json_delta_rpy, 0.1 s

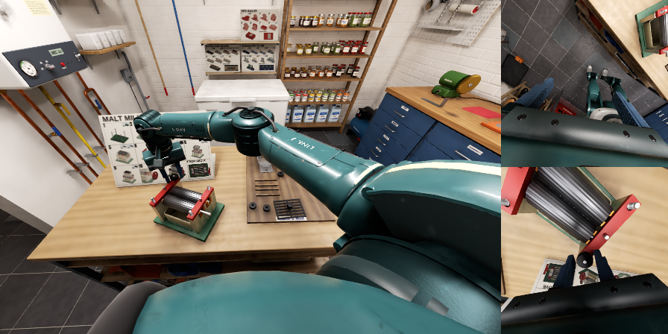R 595 -31 133, 0 0 -100, 0 100 0, 35. L 298 271 368, 0 0 -100, 0 -100 0, 110. Base. Head -32 43. Camera 100 -44 565, 62 -39 -68, -53 -85 0

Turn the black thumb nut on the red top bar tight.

{"right": {"position": {"x": 0.3, "y": -0.7, "z": -0.9}, "rotation": {"roll": 0.0, "pitch": 0.2, "yaw": 0.7}}}
